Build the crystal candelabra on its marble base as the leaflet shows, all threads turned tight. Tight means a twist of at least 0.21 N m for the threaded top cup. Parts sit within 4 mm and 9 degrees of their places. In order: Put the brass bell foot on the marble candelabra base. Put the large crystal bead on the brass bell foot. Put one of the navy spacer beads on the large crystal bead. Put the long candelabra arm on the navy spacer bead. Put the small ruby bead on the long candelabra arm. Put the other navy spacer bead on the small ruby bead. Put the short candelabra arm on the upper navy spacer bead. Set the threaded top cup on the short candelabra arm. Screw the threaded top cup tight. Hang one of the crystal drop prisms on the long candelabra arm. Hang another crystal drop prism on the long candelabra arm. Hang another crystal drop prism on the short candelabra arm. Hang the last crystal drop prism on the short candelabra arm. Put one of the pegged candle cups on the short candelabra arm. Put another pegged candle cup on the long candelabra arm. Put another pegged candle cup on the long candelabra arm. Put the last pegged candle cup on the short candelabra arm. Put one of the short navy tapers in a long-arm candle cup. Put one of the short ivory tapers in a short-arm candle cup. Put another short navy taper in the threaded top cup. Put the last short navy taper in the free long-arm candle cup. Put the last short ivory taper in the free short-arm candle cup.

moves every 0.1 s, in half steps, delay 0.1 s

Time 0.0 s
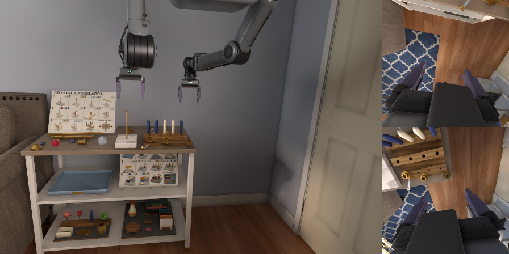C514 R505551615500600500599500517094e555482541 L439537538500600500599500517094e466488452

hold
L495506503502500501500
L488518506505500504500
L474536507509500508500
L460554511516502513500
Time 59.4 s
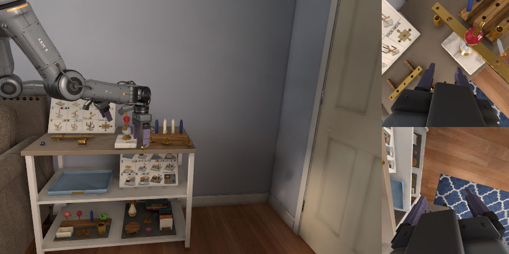C514 R452586532499600500559500419094e407517455 L382581609514588544563527427051e302528529

L387538478491548536500
L385538476491548534500
L384536475489546535500
L383536472488546534500
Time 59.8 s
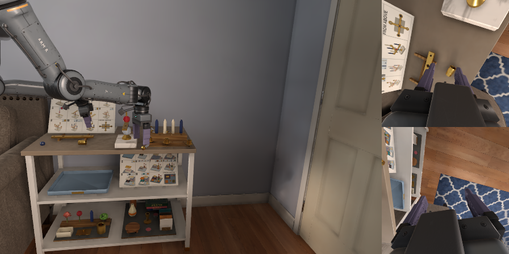C514 R452586532500600500559500419094e407517455 L360588605506593536528533410051e291527524

L384534475488546534500
L382534474485546534500
L382532474485546534500
L382532474483546533500
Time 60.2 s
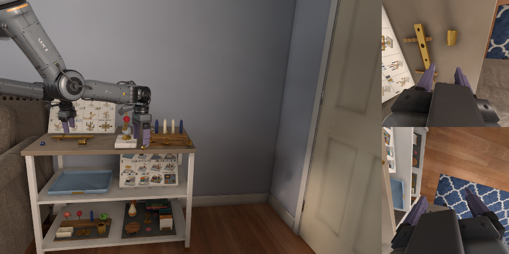C514 R452586532500600500559500419094e407517455 L334596599492596527486526404051e279523519

L388530476485542531500
L404526479486538527500
L427520485488530521500
L454512491491518514500
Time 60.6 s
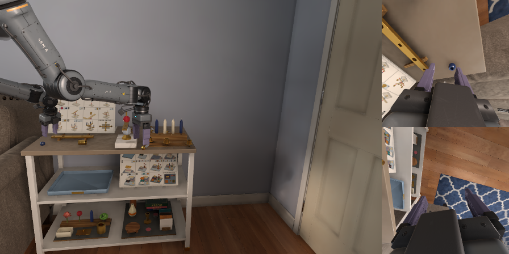C514 R452586532499600500559500419094e407517455 L310602593477595521451508413051e267517520

L475508495494510508500
L488504496
L496502499499502502500
hold
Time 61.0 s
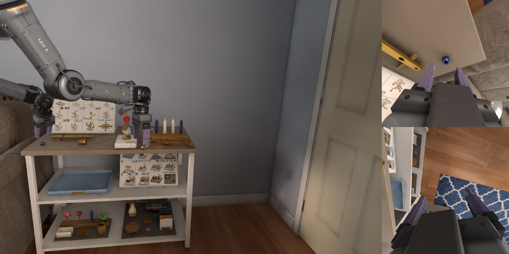C514 R452586532500600500559500419094e407517455 L302604592472594519442500418051e264515521

hold
hold
hold
L497508500
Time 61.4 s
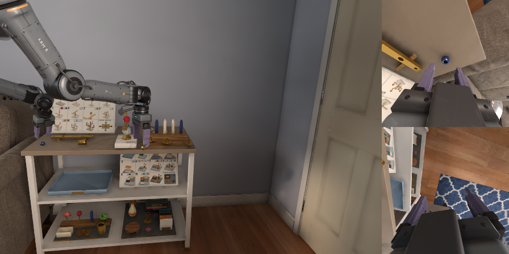C514 R452586532500600500559500419094e407517455 L302604592472594519442499418051e264515521

L495518503503498500500
L492532506
L490540510
L491538508
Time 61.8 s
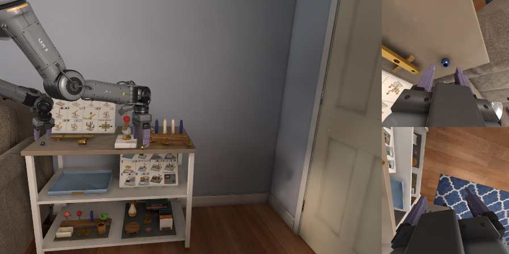C514 R452586532500600500559500419094e407517455 L301611593472594520443500418051e264514525

L492530506
L493520505
L497512503
hold
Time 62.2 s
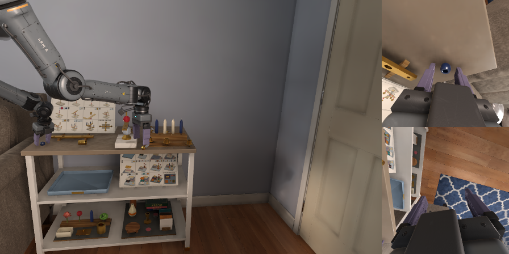C514 R452586532500600500559500419094e407517455 L299616594472594520443500418051e265515528

L500500500
hold
hold
L500500500500500500464
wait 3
